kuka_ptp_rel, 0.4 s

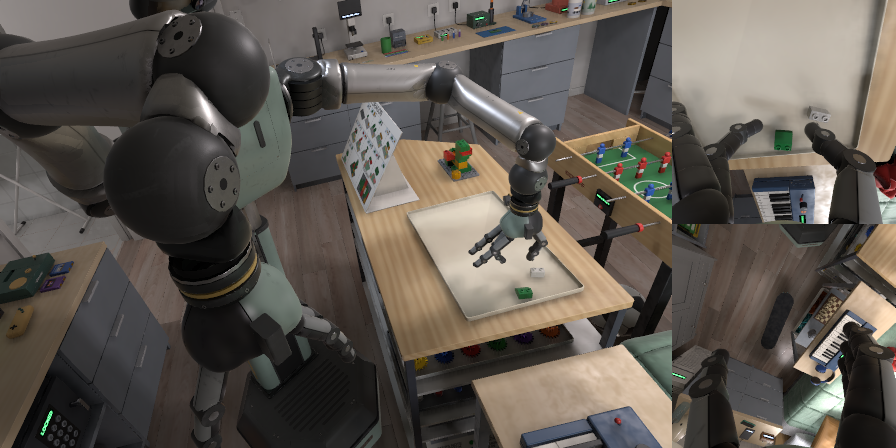R joints 136 12 -145 58 -85 59 26, 632 -263 1284, 0 0 -100, 0 100 0, 126, tips 0 -75 145, 23 74 147, 0 74 147, -23 74 147. L joints 73 57 -87 77 -77 -6 -26, 542 437 875, -1 -1 -100, 70 71 -1, 48, tips 0 34 145, 23 -103 129, 0 -32 146, -23 -103 129. Torso joints 802. Base. Camera 870 -324 1631, -65 47 -60, 68 71 -17

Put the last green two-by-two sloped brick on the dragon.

R: PTP_REL {A1 0.16, A2 0.12, A3 0.25, A4 0.29, A5 -0.05, A6 -0.21, A7 0.20}
L: PTP_REL {A1 -0.45, A2 -9.71, A3 -0.97, A4 -10.49, A5 1.75, A6 -0.08, A7 -1.95}
L: GRIP(49.1)
